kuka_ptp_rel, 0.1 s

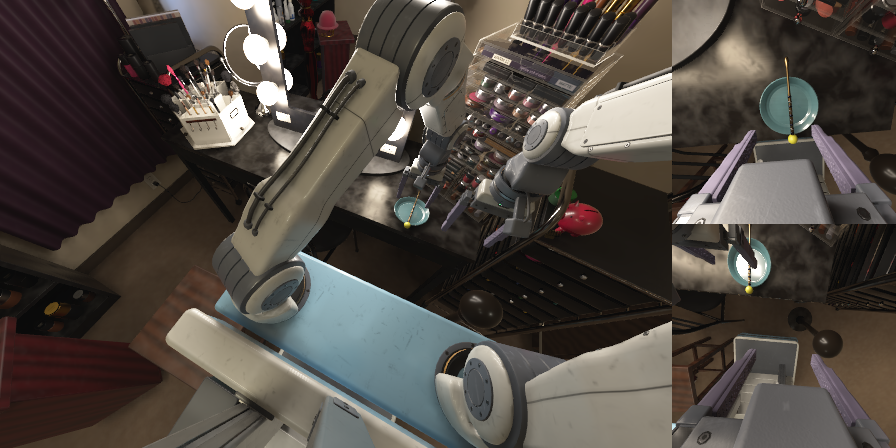R joints -12 4 132 0 44 12, 558 -126 231, 0 0 -100, 0 -100 0, 80. L joints -23 44 96 0 40 23, 711 -1 104, 0 0 -100, 0 -100 0, 80. Torso joints 674. Camera 221 30 660, 47 23 -86, 44 -90 0

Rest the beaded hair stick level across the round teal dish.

L: PTP_REL {A1 0.20, A2 -1.36, A3 1.33, A4 0.00, A5 0.03, A6 -0.20}
